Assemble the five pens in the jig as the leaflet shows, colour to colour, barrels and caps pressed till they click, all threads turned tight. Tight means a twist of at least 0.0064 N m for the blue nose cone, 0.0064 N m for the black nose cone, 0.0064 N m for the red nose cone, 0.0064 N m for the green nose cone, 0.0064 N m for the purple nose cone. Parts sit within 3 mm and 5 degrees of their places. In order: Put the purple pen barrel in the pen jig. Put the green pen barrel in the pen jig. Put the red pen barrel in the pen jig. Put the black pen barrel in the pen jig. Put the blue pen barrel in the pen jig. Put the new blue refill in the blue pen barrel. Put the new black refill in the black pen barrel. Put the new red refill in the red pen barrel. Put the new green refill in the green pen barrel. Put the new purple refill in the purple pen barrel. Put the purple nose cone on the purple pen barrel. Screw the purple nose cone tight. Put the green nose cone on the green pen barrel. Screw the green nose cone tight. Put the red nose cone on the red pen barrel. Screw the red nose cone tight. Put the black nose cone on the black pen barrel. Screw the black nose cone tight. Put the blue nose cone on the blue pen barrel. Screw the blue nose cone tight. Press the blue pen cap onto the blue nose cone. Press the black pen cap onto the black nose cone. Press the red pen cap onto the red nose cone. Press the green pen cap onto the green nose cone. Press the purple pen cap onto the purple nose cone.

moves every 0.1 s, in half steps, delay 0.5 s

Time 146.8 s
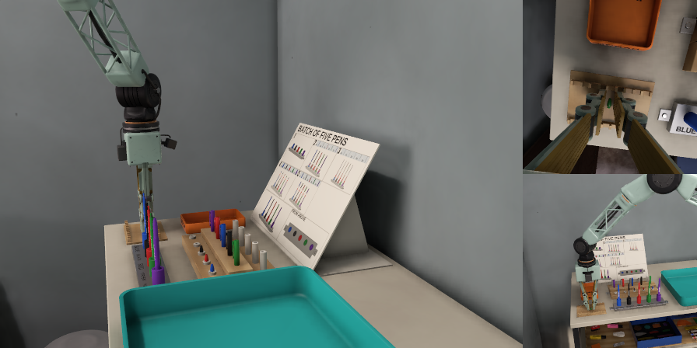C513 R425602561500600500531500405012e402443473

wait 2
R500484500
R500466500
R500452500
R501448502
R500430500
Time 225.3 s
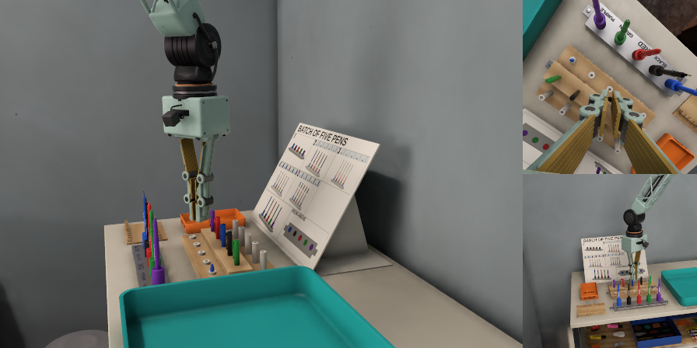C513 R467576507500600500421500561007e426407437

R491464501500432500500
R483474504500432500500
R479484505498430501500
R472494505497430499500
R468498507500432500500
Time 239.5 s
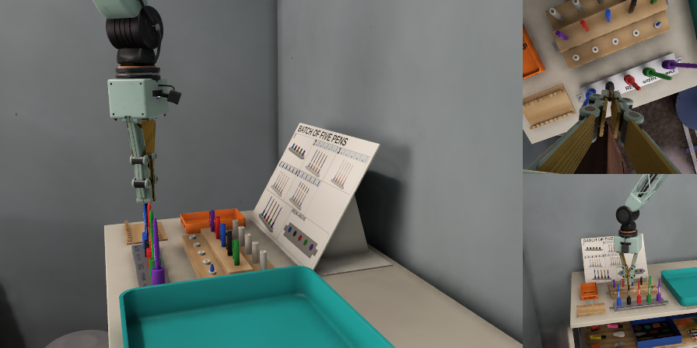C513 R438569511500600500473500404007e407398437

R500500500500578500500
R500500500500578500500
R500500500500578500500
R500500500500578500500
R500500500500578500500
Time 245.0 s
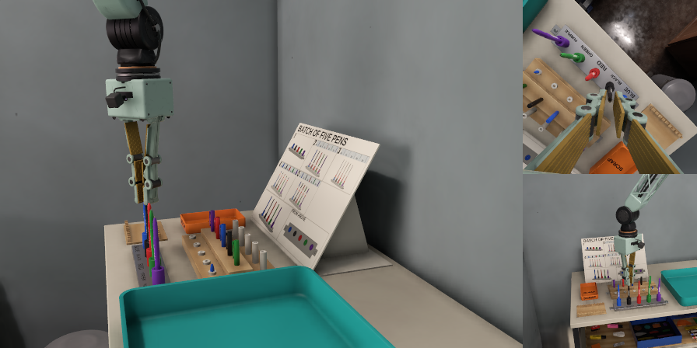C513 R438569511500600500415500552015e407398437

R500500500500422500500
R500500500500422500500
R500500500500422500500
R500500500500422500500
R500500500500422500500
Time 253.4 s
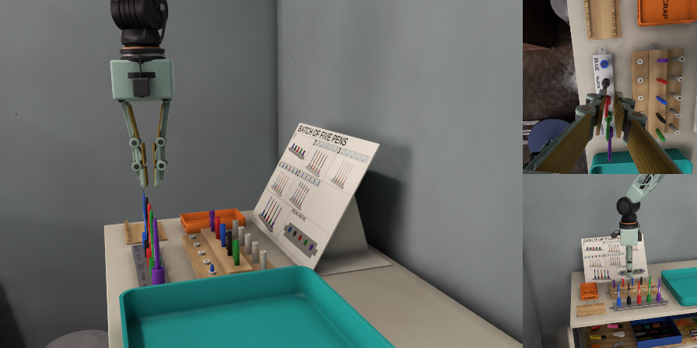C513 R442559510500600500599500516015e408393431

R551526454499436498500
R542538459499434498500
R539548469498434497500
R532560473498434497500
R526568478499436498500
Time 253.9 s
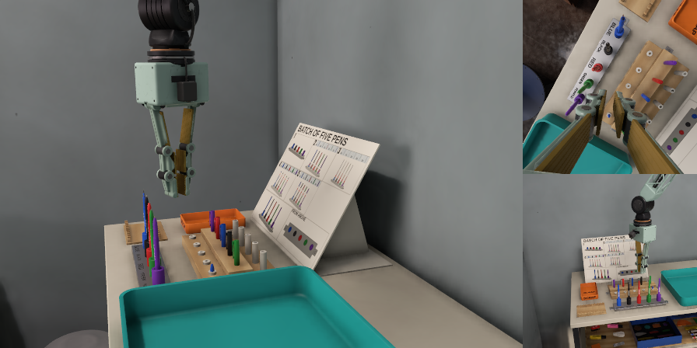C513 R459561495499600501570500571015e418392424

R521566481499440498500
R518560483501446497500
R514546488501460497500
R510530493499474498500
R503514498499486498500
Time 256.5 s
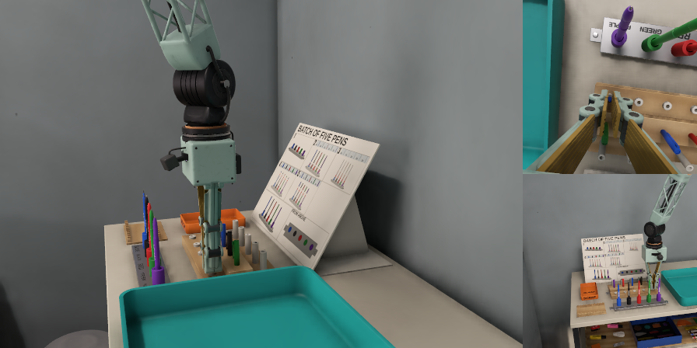C513 R475595480501600500469500595007e439410431

R500452500498434501500
R501450502498430501500
R500450500498430501500
R501452502500430500500
R500452500500430500500
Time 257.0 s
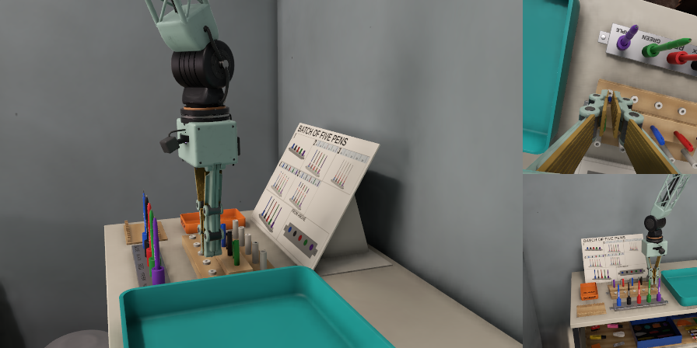C513 R475586480501600500455500589007e435404427

R500452500498432501500
R498452501498432501500
R493458507500430500500
R487464513500430500500
R478474525498430501500
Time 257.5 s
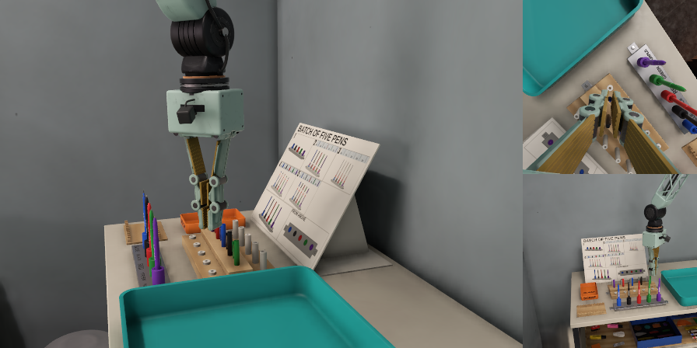C513 R475573480500600500413500548007e431396421

R469484533498430501500
R460494544500430500500
R453498549500430500500
R452502550500432500500
R452502550501432502500
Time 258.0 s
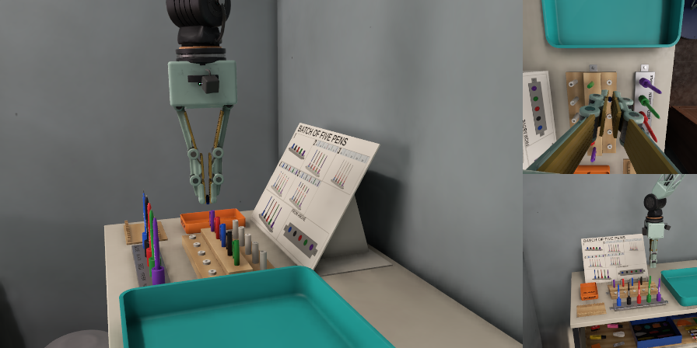C513 R474561481501600501401501483007e426389416

R450500551501430502500
R451502553501430502500
R453500551501432502500
R452500550501432502500
R450500551501430502500
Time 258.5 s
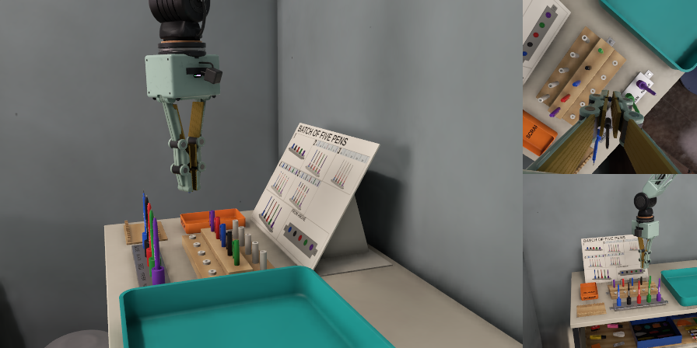C513 R463558493501600499439500421007e419390422

R450502551501430502500
R452502550503430501500
R453500549504432502500
R457500546502436503500
R465504541501442502500
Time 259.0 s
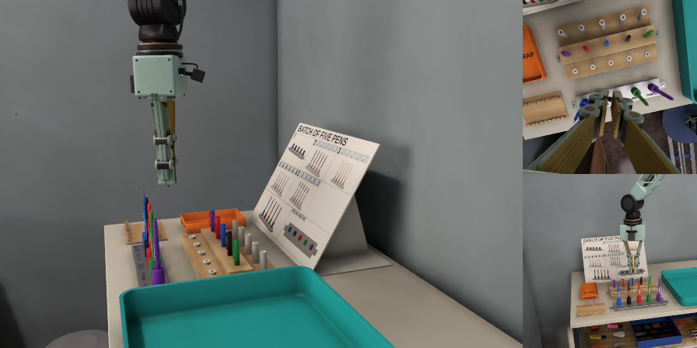C513 R450558508501600499501499400007e411394430

R477508523501454502500
R491508508503468501500
R500508500503476501500
R500508500501480502500
R500506500501490502500
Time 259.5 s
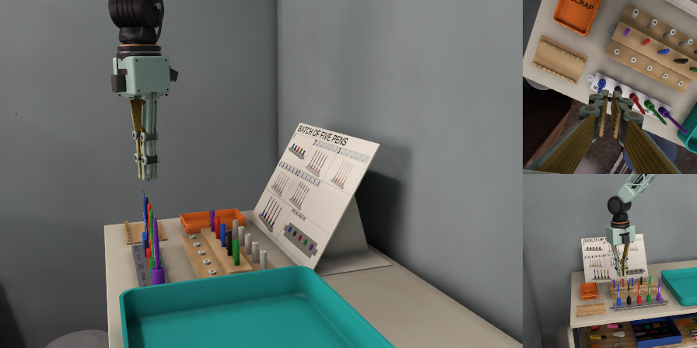C513 R436558521500600499563499422007e404397437

hold
hold
hold
R502504499
R502510499
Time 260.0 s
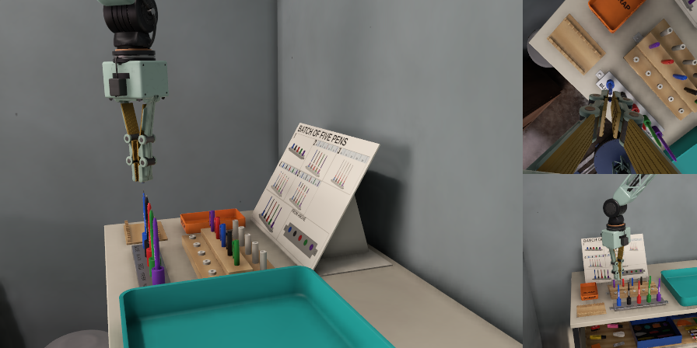C513 R433560525500600500584499446007e403399440

R500514500
R500514500
R500514500
R500516500
R500518500500498500500
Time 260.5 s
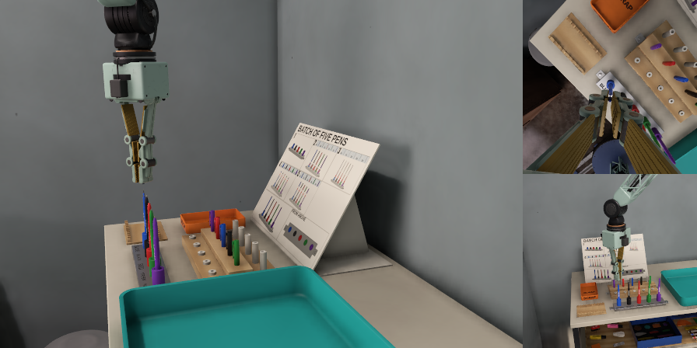C513 R433561524500600500585500447007e403399440

R502516499
R503512501
R501510502
R500508500
R500508500
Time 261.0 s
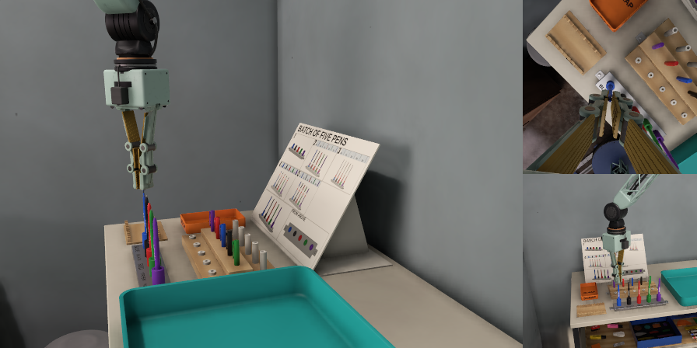C513 R433565525500600500585500447007e404401442

hold
hold
R499502498500534500500
R499502498500568500500
R500502500500580500500
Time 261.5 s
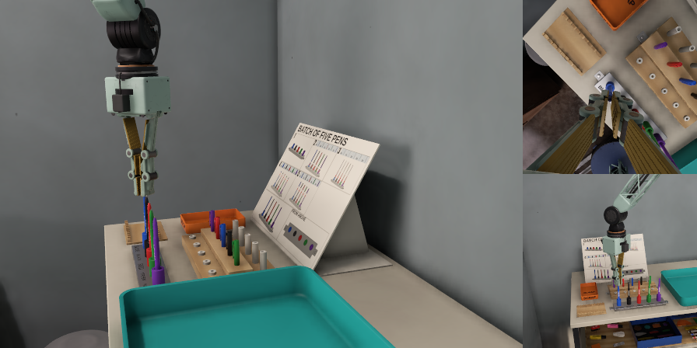C513 R434568525500600500585500447007e404403443

R500502500500580500500
R500502500500578500500
R500502500500578500500
R500502500500578500500
R499502498500578500500
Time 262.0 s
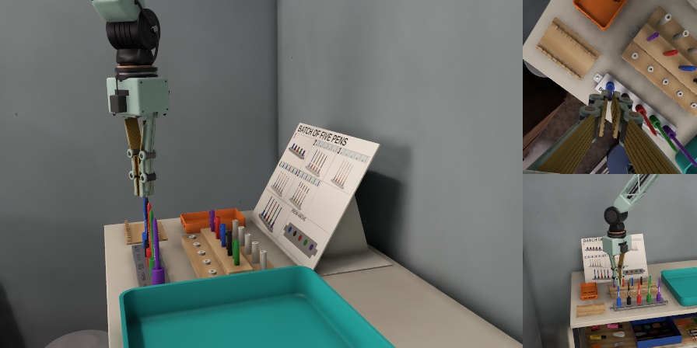C513 R434568525500600500569500428007e404403443

R499502498500580500500
R500502500500580500500
R500502500500578500500
R500502500500576500500
R500502500500578500500
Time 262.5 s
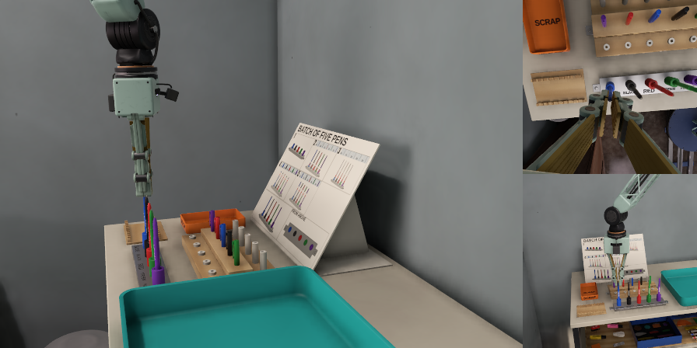C513 R434568525500600500501500400007e404403443

R500502500500578500500
R500502500500578500500
R500502500500578500500
R500502500500578500500
R500502500501578502500
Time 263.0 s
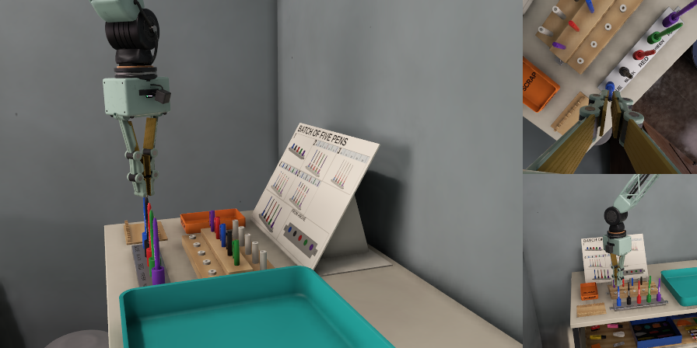C513 R434569525501600500432501427007e404403443

R500502500501578502500
R501502497500578500500
R499502498498578501500
R500502500498578501500
R501502502500578500500
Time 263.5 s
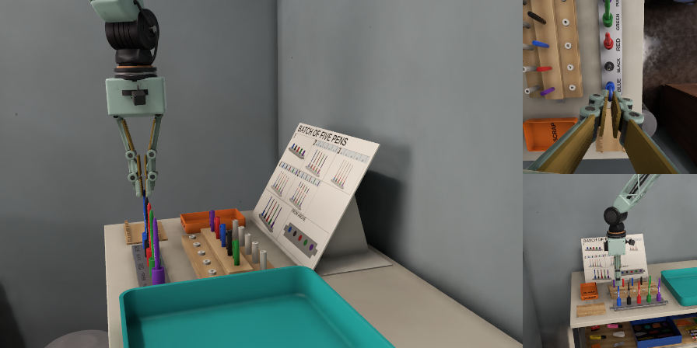C513 R434569525501600500400501494007e404403444

R500502500500578500500
R500502500500578500500
R500502500500578500500
R500502500500578500500
R500502500500578500500
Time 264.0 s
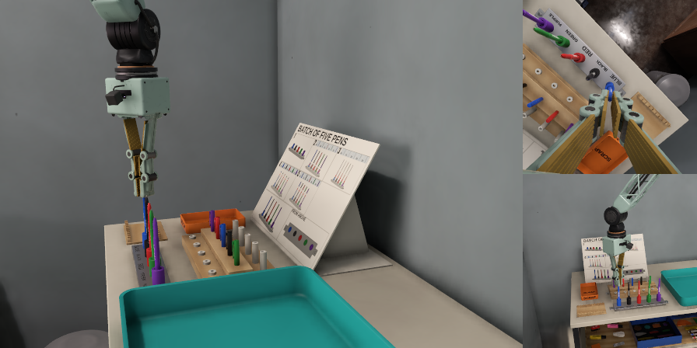C513 R434569524500600500423500564007e404403444

R500502500500578500500
R500502500500578500500
R500502500500578500500
R500502500500578500500
R500502500500578500500
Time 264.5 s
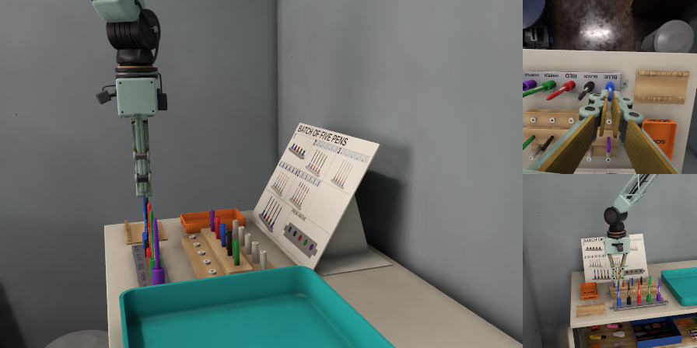C513 R434569524500600500488500599007e404403444

R500502500500578500500
R500502500500578500500
R500502500500578500500
R500502500500578500500
R500502500500572500500
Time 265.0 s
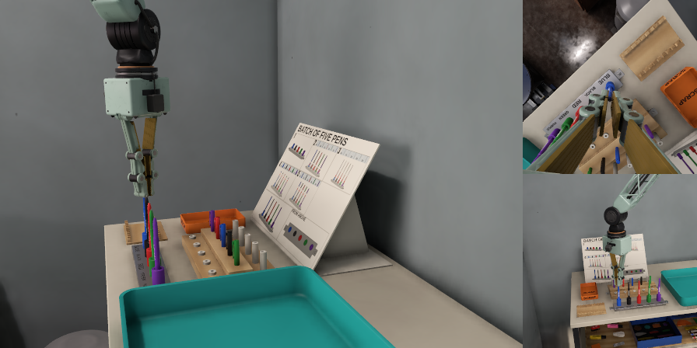C513 R434569524500600500553500585007e404403444

R500502500500552500500
R500502500500532500500
R500502500500518500500
R500502500500508500508
hold
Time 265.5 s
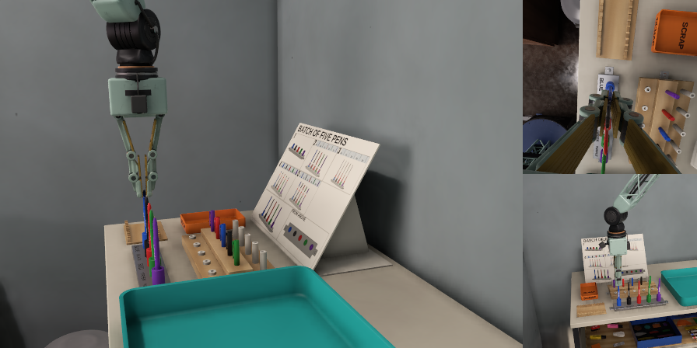C513 R434569524500600500598500518007e404403444

hold
hold
R500498500500490500500
R500500500500460500500
R500500500500432500500
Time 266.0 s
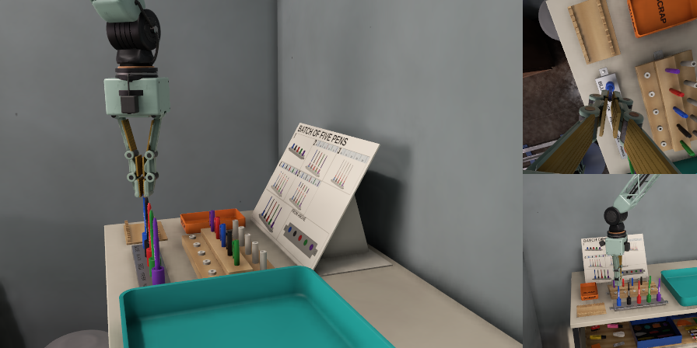C513 R434569524500600500599500487007e404403444

R500500500500422500500
R500498500500422500500
R500500500500422500500
R500500500500420500500
R500500500500420500500
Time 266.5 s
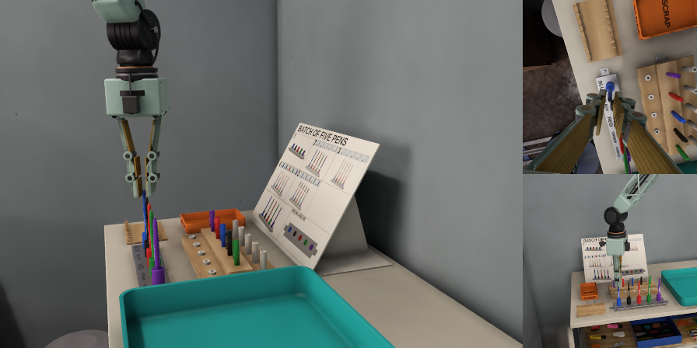C513 R434569524500600500600500501015e405404444

R500500500500420500500
R500500500500420500500
R500500500500418500500
R500500500500418500500
R500500500500420500500
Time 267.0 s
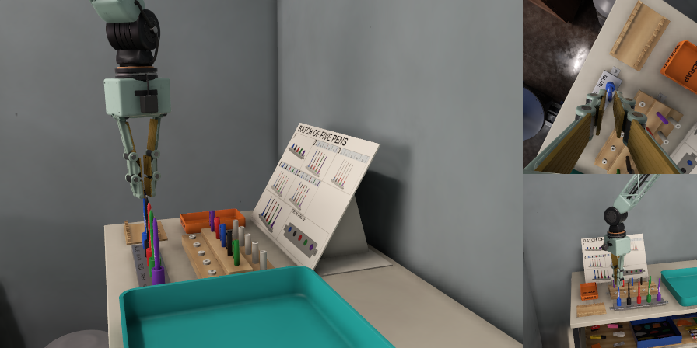C513 R434569524500600500577500563015e404403444

R500500500500420500500
R500500500500418500500
R500500500500418500500
R500500500500420500500
R500498500500422500500
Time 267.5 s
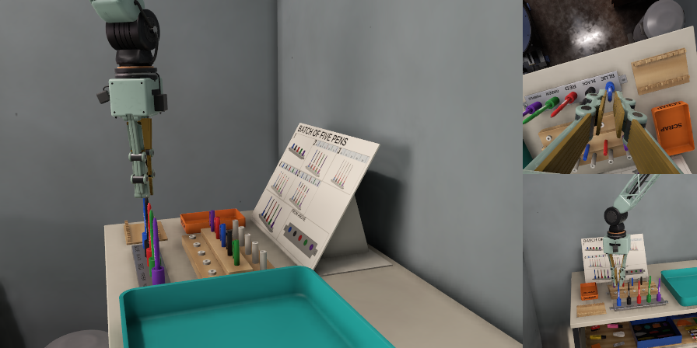C513 R434569524500600500502500600015e404403444

R500500500500424500500
R500500500500422500500
R500500500500422500500
R500500500500422500500
R500500500500422500500
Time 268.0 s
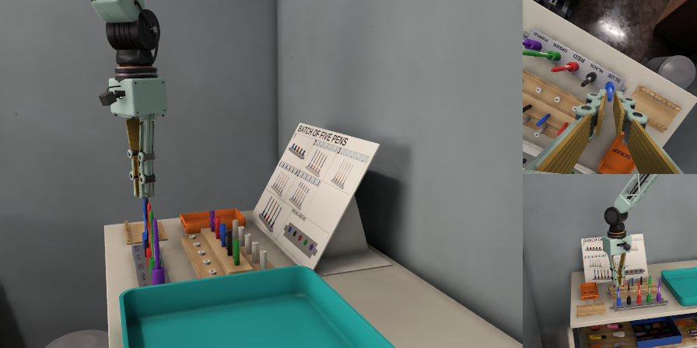C513 R434569524500600500437500577015e404403443

R500500500499422498500
R500500500499422498500
R500500500500422500500
R500500500500422500500
R500498500500422500500
